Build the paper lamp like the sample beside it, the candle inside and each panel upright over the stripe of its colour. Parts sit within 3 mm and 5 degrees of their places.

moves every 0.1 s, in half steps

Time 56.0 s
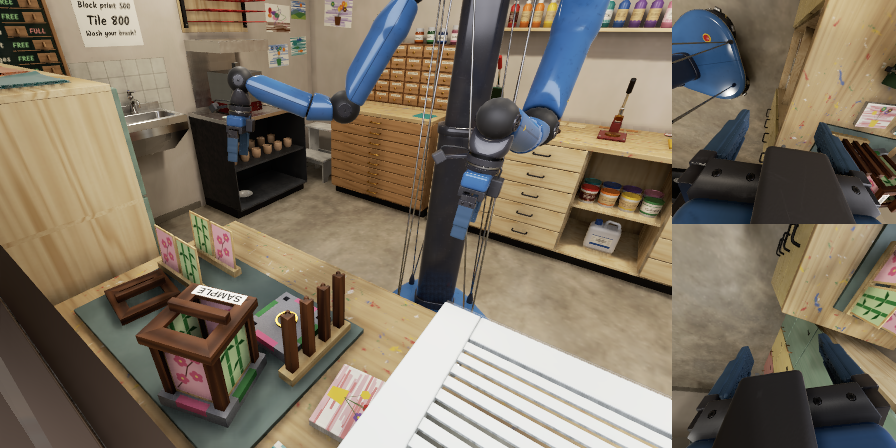C530 R422595525487599489491488401094e508557532 L569598415489599498447492416094e628559474

R500500500500500500472
R509498488500502498500 L515498498499506498500
R523498467500504498500 L541494494494516490500
R536498441499508496500 L570490491491528485500
R543498420500512492500 L592488486486536482500
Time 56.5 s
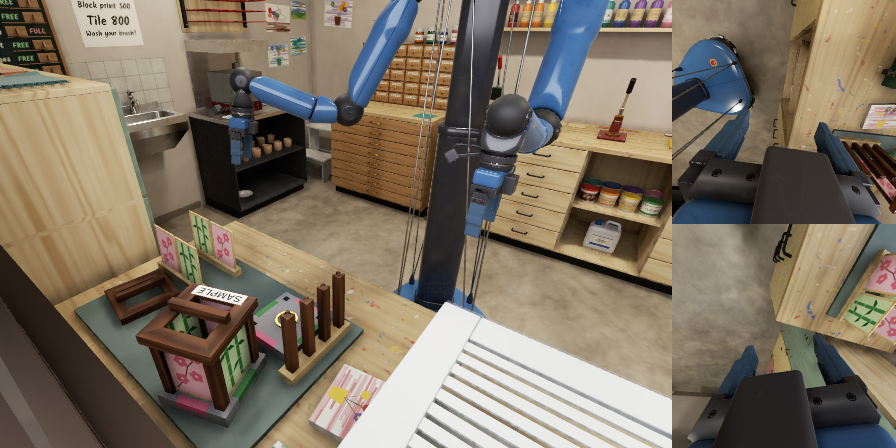C530 R428595516489599490486488402073e511558529 L580597414496600493434493426094e631560476

R545498404501516490500 L608486482483542479500
R542500397499520487500 L612484481481544479500
R539502394498522485500 L610484480478546480500
R538502392496524484500 L610482480476548482500
R540502392496526484500 L608482480473546483500
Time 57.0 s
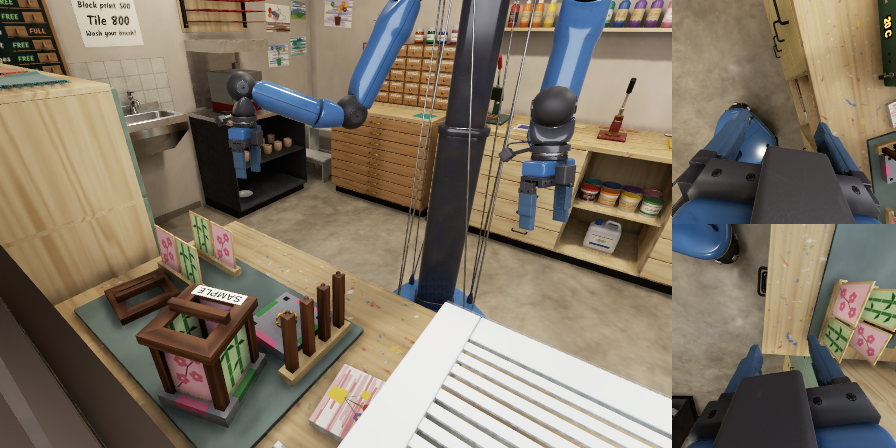C530 R439595486500599490464490407066e512558519 L611592408506596472407495463094e644565487

R541500393494528484500 L608482480473546485500
R543496393494528484500 L608482480472546489500
R549494395492530482500 L606482479471544493500
R553494398490532481500 L604482479472542495500
R555492398490532483500 L604482481474540498500
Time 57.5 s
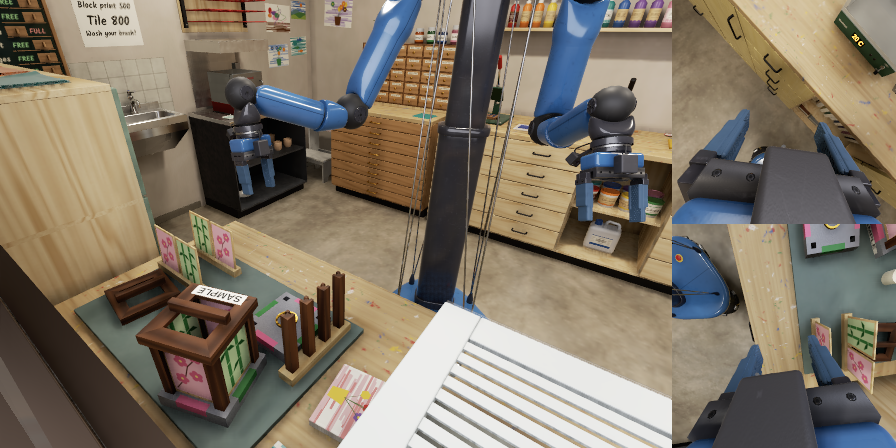C530 R453595456512598482438493422066e512556509 L641587402495585447400498506094e655567505

R560490400487532484500 L599482484478534498500
R566490403485534484500 L593484484482526499500
R571488408485534484500 L576488486486520499500
R576486412485534484500 L556492491492514500500
R579484415483534485500 L533494494496506499500
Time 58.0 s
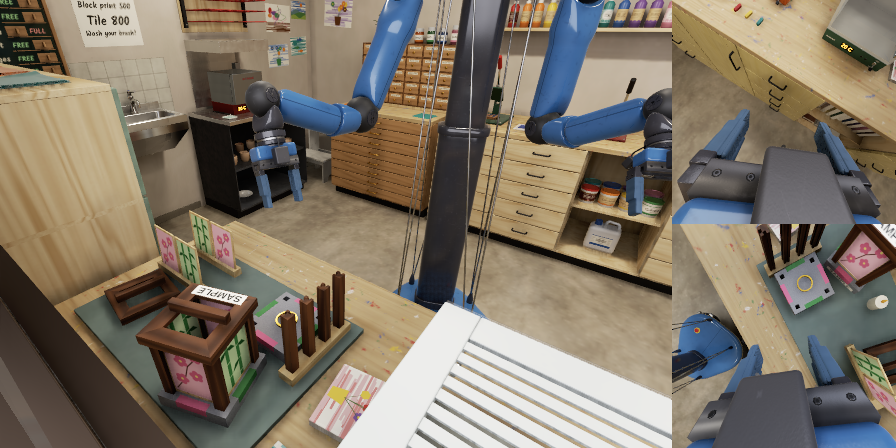C530 R473591430517592465415496447066e518557503 L661584399483577438404500526094e653567508

R580482419483532487500
R583482424482532489500 L501500502500500500500
R583482426484532492500 L500500502
R586484427484530492500
R588484429484528492500
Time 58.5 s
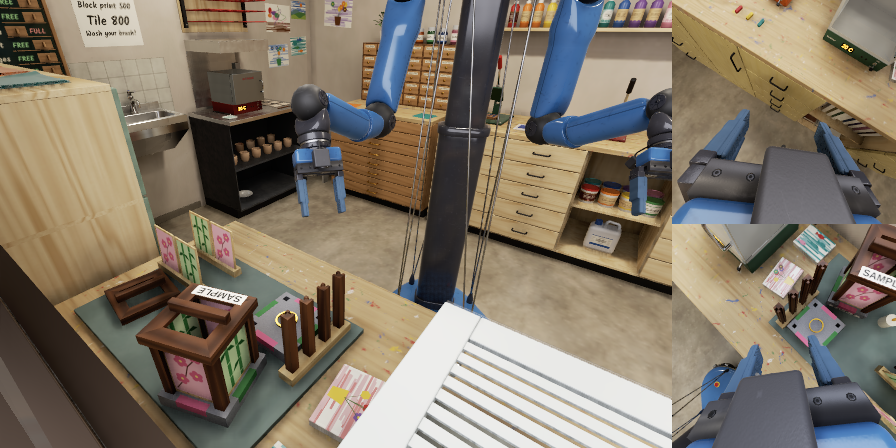C530 R496587409512583446403498475066e531561504 L662584399483577438404500527094e653567507

R586484429483528494500
R584484428484526496500
R582486428486522497500
R576488428486520497500
R563490438488516497500
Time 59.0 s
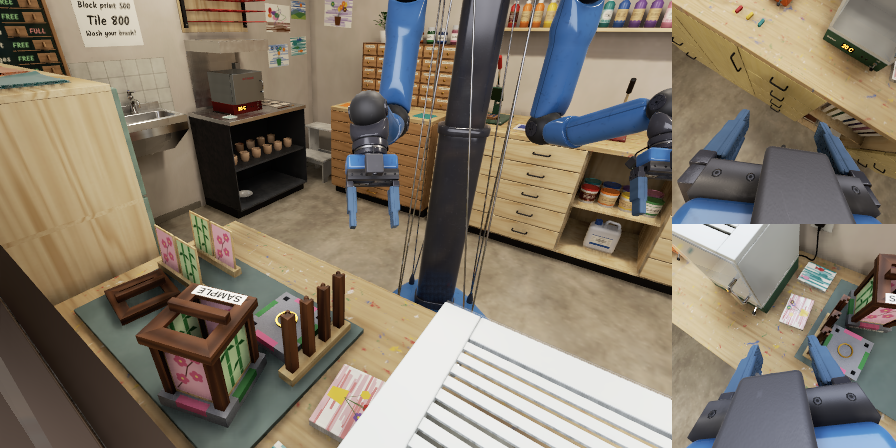C530 R519583388501575434400499498066e540562501 L662584399483577438404500526094e653567507

R546492450494510499500
R528494464496506499500
R518498476
R512498486498502500500
hold
